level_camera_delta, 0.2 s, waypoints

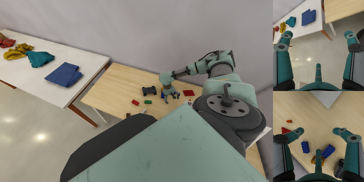R 292 681 407, 42 90 -11, -87 43 23, 88, tips 0 -53 147, 45 26 147, -45 26 147. L -564 261 -44, -5 66 75, 99 12 -4, 142, tips 0 82 147, 71 -41 147, -71 -41 147. Base. Head -32 55. Camera 757, 0 82 57, 100 0 0

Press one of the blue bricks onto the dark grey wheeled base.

R491504523506499522501t500500500i500500500m500500500 L500500500500500500500 B500500500
